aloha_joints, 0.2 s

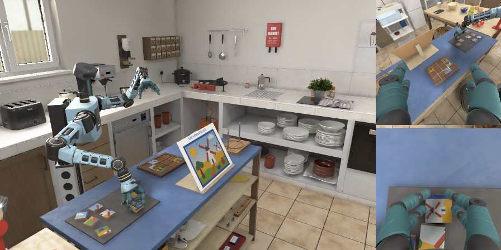R joints 102 115 -117 105 -118 55 -46, 343 -633 46, 33 -31 -89, -69 -72 0, 23, tips 19 -22 129, 19 18 129, -19 33 131, -19 -33 131. L joints 76 39 -30 100 -73 90 -115, 464 84 437, 15 -80 -58, -99 -9 -13, 112, tips 19 66 131, 19 -66 131, -19 -66 131, -19 66 131. Torso joints 726. Base. Camera 389 -1820 848, 17 93 -32, 98 -18 -2
[1.332, 0.678, -0.525, 1.746, -1.280, 1.568, -2.012, 1.00, 0.019, 0.066, 0.131, 0.019, -0.066, 0.131, -0.019, -0.066, 0.131, -0.019, 0.066, 0.131, 1.782, 2.009, -2.045, 1.829, -2.064, 0.954, -0.799, 0.21, 0.019, -0.022, 0.129, 0.019, 0.018, 0.129, -0.019, 0.033, 0.131, -0.019, -0.033, 0.131, 0.726, 0.000, 0.000, 0.000]

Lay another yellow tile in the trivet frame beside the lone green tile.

[1.332, 0.677, -0.526, 1.745, -1.281, 1.568, -2.012, 1.00, 0.019, 0.066, 0.131, 0.019, -0.066, 0.131, -0.019, -0.066, 0.131, -0.019, 0.066, 0.131, 1.781, 2.012, -2.031, 1.833, -2.058, 0.965, -0.806, 0.20, 0.019, -0.021, 0.129, 0.019, 0.016, 0.128, -0.019, 0.020, 0.128, -0.019, -0.020, 0.129, 0.726, 0.000, 0.000, 0.000]
